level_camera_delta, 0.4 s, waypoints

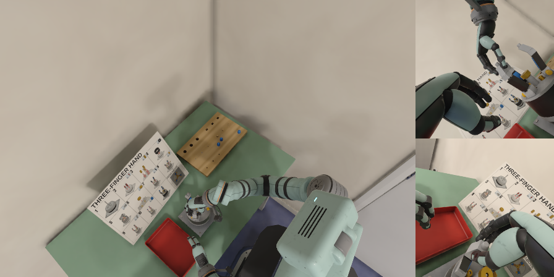R -68 1095 334, -7 98 -18, -98 -3 21, 13, tips 12 27 104, 20 52 105, 5 52 105. L -71 1131 229, -36 72 60, 37 70 -61, 24, tips 13 -21 104, 18 -58 105, 4 -58 105. Base. Camera 2086, -1 85 53, 100 1 0

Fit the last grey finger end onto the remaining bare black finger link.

R500503500500500500487t501513496i499494498m499494498 L500500500500500500499t500500500i500500501m500500500 B500500500
